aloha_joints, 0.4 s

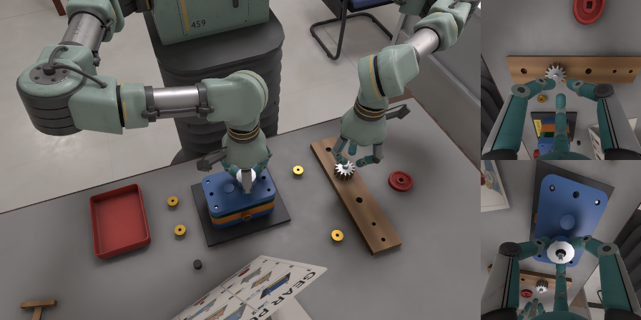R joints 96 20 -100 106 -116 97 71, 450 -45 116, 0 0 -100, -97 25 0, 36, tips 0 -26 145, 22 13 145, -22 13 145. L joints 85 44 -89 110 -128 108 62, 470 203 99, 0 -1 -100, 87 50 0, 22, tips 0 19 147, 16 -9 146, -16 -10 147. Torso joints 322. Base. Camera 864 -162 763, -57 15 -80, 31 95 -5
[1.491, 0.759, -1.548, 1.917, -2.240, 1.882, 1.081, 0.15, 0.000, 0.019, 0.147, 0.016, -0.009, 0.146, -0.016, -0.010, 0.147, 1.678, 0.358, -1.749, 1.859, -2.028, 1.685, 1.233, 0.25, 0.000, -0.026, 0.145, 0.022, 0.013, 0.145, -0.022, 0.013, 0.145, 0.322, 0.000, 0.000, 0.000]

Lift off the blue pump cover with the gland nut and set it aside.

[1.491, 0.760, -1.548, 1.918, -2.241, 1.882, 1.081, 0.15, 0.000, 0.019, 0.146, 0.016, -0.009, 0.146, -0.016, -0.010, 0.147, 1.788, 0.360, -1.699, 1.849, -1.940, 1.768, 1.174, 0.15, 0.000, 0.003, 0.129, -0.013, -0.008, 0.119, 0.013, -0.007, 0.119, 0.322, 0.000, 0.000, 0.000]
